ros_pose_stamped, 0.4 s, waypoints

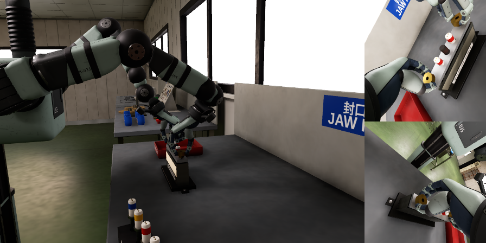R 497 -83 981, 1 2 -100, -94 34 0, 21, tips 13 23 104, 20 56 105, 5 58 106, -8 36 47. L 495 84 978, -1 1 -100, -94 34 1, 22, tips 14 -21 104, 21 -55 106, 6 -56 106, -9 -36 47. Base. Camera 320 -897 1231, 21 96 -18, 97 -22 -3
right_pose: {position: {x: 0.4973, y: -0.0828, z: 0.9809}, orientation: {x: -0.576, y: 0.817, z: 0.005, w: 0.009}}
right_gripper: {position: 0.0214}
right_thumb: {thumb_x: 0.0125, thumb_y: 0.0230, thumb_z: 0.1040}
right_index: {index_x: 0.0201, index_y: 0.0560, index_z: 0.1055}
right_middle: {middle_x: 0.0051, middle_y: 0.0579, middle_z: 0.1055}
right_ring: {ring_x: -0.0081, ring_y: 0.0356, ring_z: 0.0472}
left_pose: {position: {x: 0.4953, y: 0.0835, z: 0.9775}, orientation: {x: -0.574, y: 0.819, z: 0.007, w: 0.001}}
left_gripper: {position: 0.0216}
left_thumb: {thumb_x: 0.0138, thumb_y: -0.0213, thumb_z: 0.1043}
left_index: {index_x: 0.0207, index_y: -0.0550, index_z: 0.1055}
left_middle: {middle_x: 0.0056, middle_y: -0.0559, middle_z: 0.1057}
left_ring: {ring_x: -0.0091, ring_y: -0.0357, ring_z: 0.0472}
base: {forward: 0.0000, left: 0.0000, turn_left: 0.000}

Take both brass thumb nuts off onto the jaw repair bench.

right_pose: {position: {x: 0.4992, y: -0.0813, z: 0.9822}, orientation: {x: -0.837, y: 0.547, z: 0.001, w: 0.005}}
right_gripper: {position: 0.0068}
right_thumb: {thumb_x: 0.0126, thumb_y: 0.0353, thumb_z: 0.1004}
right_index: {index_x: 0.0187, index_y: 0.0483, index_z: 0.1031}
right_middle: {middle_x: 0.0045, middle_y: 0.0500, middle_z: 0.1028}
right_ring: {ring_x: -0.0081, ring_y: 0.0357, ring_z: 0.0472}
left_pose: {position: {x: 0.4954, y: 0.0848, z: 0.9768}, orientation: {x: -0.836, y: 0.548, z: 0.007, w: 0.005}}
left_gripper: {position: 0.0064}
left_thumb: {thumb_x: 0.0145, thumb_y: -0.0338, thumb_z: 0.1005}
left_index: {index_x: 0.0186, index_y: -0.0445, index_z: 0.1024}
left_middle: {middle_x: 0.0051, middle_y: -0.0468, middle_z: 0.1023}
left_ring: {ring_x: -0.0091, ring_y: -0.0358, ring_z: 0.0471}
base: {forward: -0.0001, left: 0.0000, turn_left: 0.001}
